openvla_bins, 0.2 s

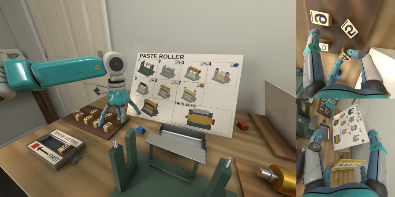R 357 -74 121, -53 12 84, 81 -21 55, 126, tips 0 -73 123, 72 0 123, 0 72 123, -72 0 123. L -108 79 442, 0 91 42, -50 -37 78, 17, tips 0 14 124, 79 0 121, 0 -16 124, -79 0 121. Camera 296, 0 -90 -44

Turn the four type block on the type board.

128 128 128 128 128 128 255 128 128 128 128 128 128 128 128 128 128 128 128 128 128 128 128 128 128 50 128 132 127 130 128 127 128 124 127 126 128 127
